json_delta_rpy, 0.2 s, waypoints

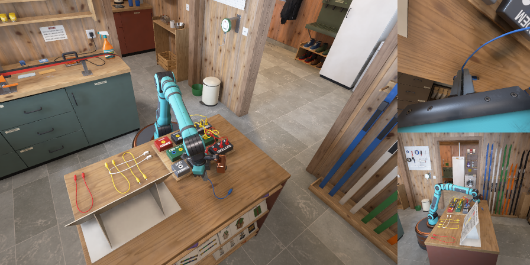R 851 143 108, 13 25 -96, -89 46 0, 2. Base. Camera 1442 -65 979, -71 20 -67, 23 97 4

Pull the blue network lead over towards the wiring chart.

{"arm": {"position": {"x": -2.8, "y": -33.6, "z": -47.9}, "rotation": {"roll": -4.6, "pitch": 2.7, "yaw": 9.8}, "grip": 0.00}, "base": {"forward": 0.3, "left": -0.7, "turn_left": 0.0}}
